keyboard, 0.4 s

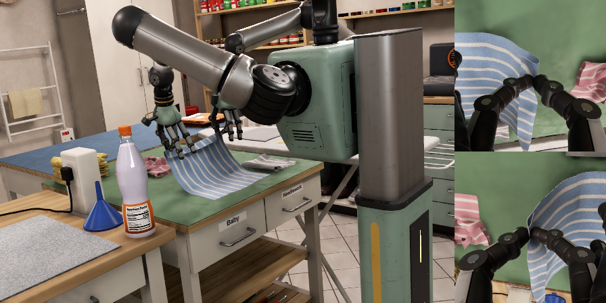R -63 341 1707, -24 97 3, 72 20 -67, 0, tips 0 -9 144, 23 78 145, 0 7 145, -23 78 145. L -221 337 1528, -5 97 22, -72 -19 67, 0, tips 0 12 146, 23 -78 145, 0 -3 148, -23 -87 141. Base. Camera 1347, -2 24 97, 99 10 0

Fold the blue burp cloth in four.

R> a22 f9 w21 L> a19 f10 w19
